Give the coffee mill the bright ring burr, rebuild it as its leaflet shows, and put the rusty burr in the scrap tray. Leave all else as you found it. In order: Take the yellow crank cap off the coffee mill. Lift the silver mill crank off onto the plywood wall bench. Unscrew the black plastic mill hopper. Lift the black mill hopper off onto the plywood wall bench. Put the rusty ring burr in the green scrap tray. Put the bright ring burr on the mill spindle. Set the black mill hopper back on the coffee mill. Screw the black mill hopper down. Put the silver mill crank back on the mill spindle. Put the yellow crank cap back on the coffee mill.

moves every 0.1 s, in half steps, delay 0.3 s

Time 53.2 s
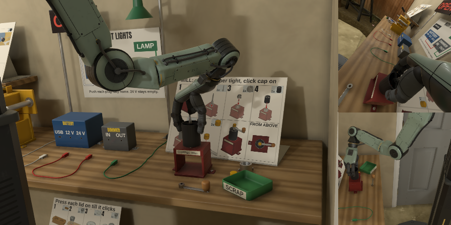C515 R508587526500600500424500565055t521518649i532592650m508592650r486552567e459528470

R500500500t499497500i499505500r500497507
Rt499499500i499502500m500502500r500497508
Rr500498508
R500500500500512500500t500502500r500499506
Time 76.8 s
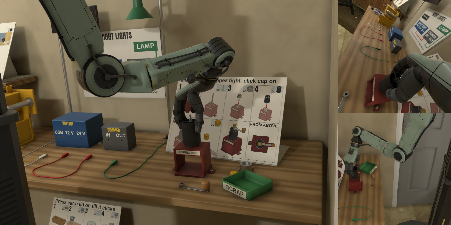C515 R508585526500600501436500577050t520521649i532590650m508590650r486552567e454530467

hold
R500492500500502500500
R500474500500506500500
R500458500500510500500
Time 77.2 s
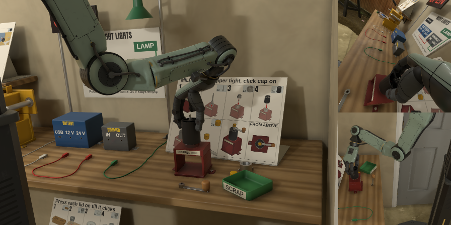C515 R508584526500600500434500575050t520521649i532590650m508590650r486552567e455530467

R500446500500514500500
R500442500499516501500
R500440500499514501500
R500442500501514501500
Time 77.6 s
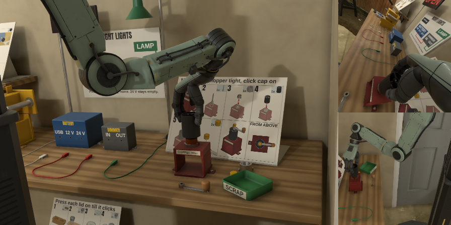C515 R508576526500600500440500580050t520521649i532590650m508590650r486552567e454530466

R500442500501514501500
R493446501499516501500
R474456508499518501500
R456474514500518500500
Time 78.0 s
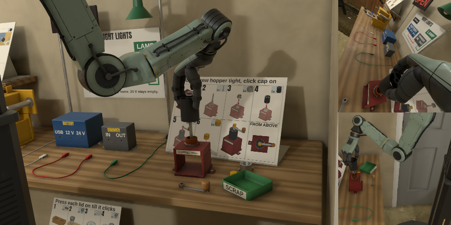C515 R508563526500600501449499586050t520521649i532590650m508590650r486552567e454531466

R440500521500520500500
R433528522500524500500
R437558521500528500500
R447580517500528500500
